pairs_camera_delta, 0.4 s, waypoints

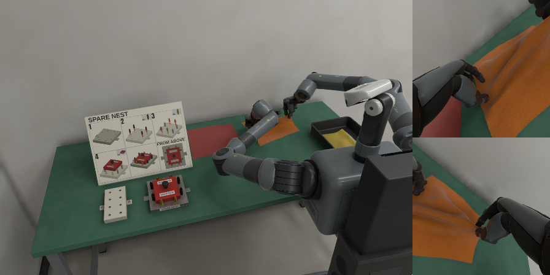R 426 -116 1675, 5 81 59, -24 -56 79, 0, tips 16 37 122, 24 50 123, 6 45 64, -14 43 56. L 249 -31 1657, 5 82 57, 27 54 -80, 15, tips 17 -29 124, 26 -76 125, 6 -44 75, -13 -40 67. Base. Camera 1778, -6 -82 -58

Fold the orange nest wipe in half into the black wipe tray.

R: position x=+0 y=+0 z=+1 thumb thumb_x=+2 thumb_y=+9 thumb_z=-3 index index_x=-1 index_y=-8 index_z=-4 middle middle_x=+0 middle_y=+0 middle_z=+0 ring ring_x=+0 ring_y=+0 ring_z=+0 | L: position x=+0 y=+4 z=+2 rotation rx=-0.7 ry=+0.1 rz=+0.1 grip=-9 thumb thumb_x=+0 thumb_y=-10 thumb_z=+0 index index_x=+0 index_y=+1 index_z=+0 middle middle_x=+0 middle_y=+0 middle_z=+0 ring ring_x=+0 ring_y=+0 ring_z=-1 | base forward=+0 left=+0 turn_left=+0.0
